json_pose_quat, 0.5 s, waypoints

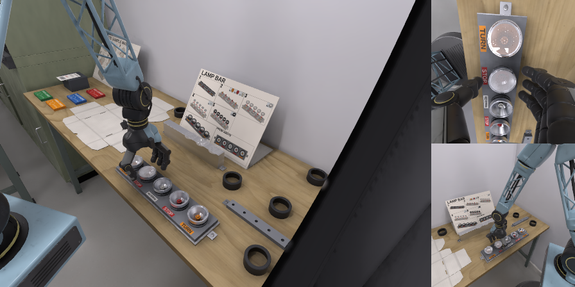R 498 -71 915, 2 -1 -100, 90 -43 2, 83, tips 0 -54 176, 30 46 179, 0 52 178, -30 47 178. Camera -55 -470 1487, 79 22 -58, 30 -95 4
{"arm": {"position": [0.498, -0.071, 0.915], "rotation": [0.009, 0.847, 0.531, 0.006], "gripper": 0.083, "thumb": [0.000, -0.054, 0.176], "index": [0.030, 0.046, 0.179], "middle": [0.000, 0.052, 0.178], "ring": [-0.030, 0.047, 0.178]}}

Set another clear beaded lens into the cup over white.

{"arm": {"position": [0.509, -0.075, 0.946], "gripper": 0.076, "thumb": [0.000, -0.052, 0.176], "index": [0.030, 0.048, 0.179], "middle": [0.000, 0.049, 0.178], "ring": [-0.030, 0.049, 0.178]}}
